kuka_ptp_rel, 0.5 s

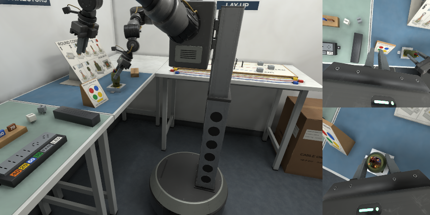R joints 94 6 -109 115 -59 -38 -21, 493 33 940, 48 34 -81, 57 -82 0, 50. L joints 137 47 -121 130 -67 3 -15, 494 300 1135, 41 -4 -91, -10 -100 0, 13. Torso joints 759. Base. Camera -65 1027 1292, 23 -86 -45, -96 -27 1

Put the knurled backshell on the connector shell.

R: PTP_REL {A1 -0.88, A2 0.05, A3 -0.39, A4 -0.53, A5 0.66, A6 -0.68, A7 -0.95}
R: GRIP(40.4)
L: GRIP(13.4)
